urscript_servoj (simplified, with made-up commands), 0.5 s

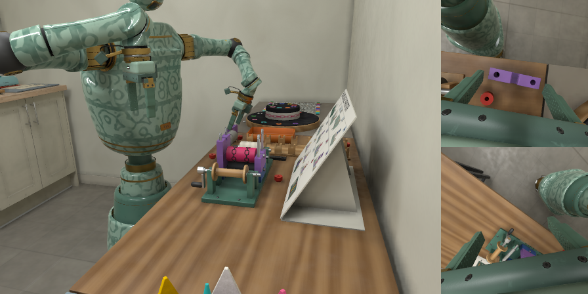R joints 99 76 -77 128 -125 126 -56, 362 -330 260, 0 0 -100, -90 43 0, 110. L joints 101 79 -126 125 118 -92 80, 255 355 58, -39 -5 -92, -15 99 1, 102. Torso joints 320. Base. Camera 981 -959 424, -50 81 -30, 86 51 -3
right: servoj([1.7232, 1.3303, -1.3355, 2.2415, -2.1899, 2.2037, -0.9740])
right: rq_move(0)
left: servoj([1.7599, 1.3777, -2.1922, 2.1794, 2.0519, -1.5983, 1.3882])
left: rq_move(18)
set_torso([0.320])
set_base([0.000, 0.000, 0.0000])

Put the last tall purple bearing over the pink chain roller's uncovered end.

left: servoj([1.7114, 1.3671, -2.2023, 2.1720, 1.9898, -1.5353, 1.3703])
set_base([0.000, 0.000, 0.0001])
